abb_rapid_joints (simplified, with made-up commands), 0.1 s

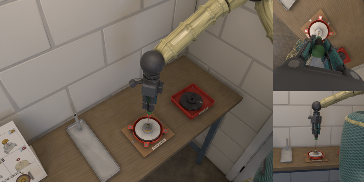R joints 134 30 50 110 123 67 52, 675 -81 248, 0 1 -100, 14 -99 -1, 27. Torso joints 698. Base. Camera 462 503 1042, 28 -59 -76, -91 -42 0
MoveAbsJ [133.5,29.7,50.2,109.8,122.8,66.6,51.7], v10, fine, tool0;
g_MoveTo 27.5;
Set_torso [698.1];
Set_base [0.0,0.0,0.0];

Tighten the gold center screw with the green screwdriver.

MoveAbsJ [136.7,26.6,45.2,109.7,126.5,63.0,77.2], v200, fine, tool0;
g_MoveTo 0.4;
